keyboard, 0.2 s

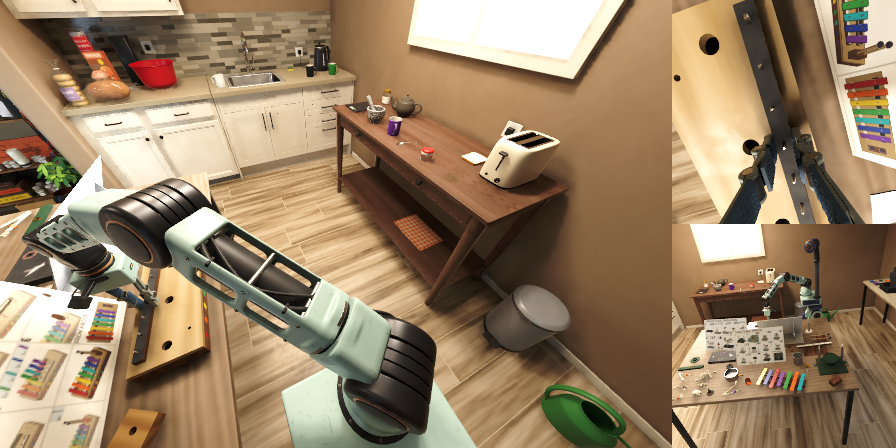R -541 610 290, -1 100 0, -92 -1 -38, 21. Base. Camera 1492, 0 71 70, 100 0 0

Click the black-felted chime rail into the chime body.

> x21
